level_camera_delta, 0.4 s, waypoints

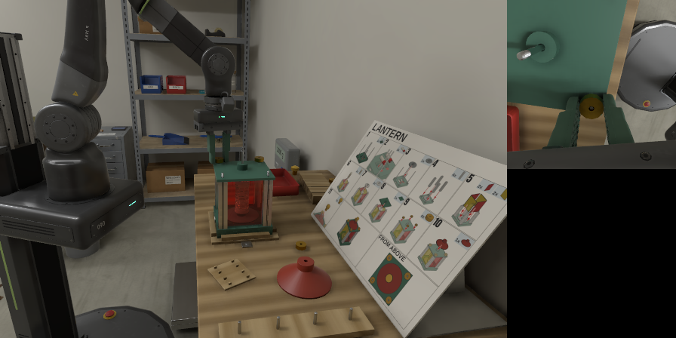R -80 238 777, 0 100 0, -91 0 -42, 24. Base. Camera 406, 1 32 95, 100 -3 0

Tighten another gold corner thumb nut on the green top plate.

R500500501501603499476 B500500500
